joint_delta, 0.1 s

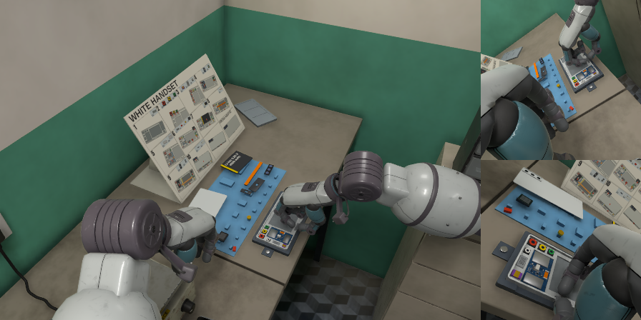R joints 5 52 18 126 42 -71 24, 535 -476 12, 0 0 -100, 100 -9 0, 0, tips 24 45 134, 28 71 136, 9 55 84. L joints 81 11 -52 97 70 -85 -20, 641 -190 154, 0 0 -100, -2 100 0, 30, tips 21 -33 153, 30 -83 155, 6 -83 154. Torso joints 465. Base. Camera 368 145 786, 35 -66 -66, -88 -47 0

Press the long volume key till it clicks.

Rt500499500i499501500m500500507 Lt500500500i500500500m500500500 B500500500
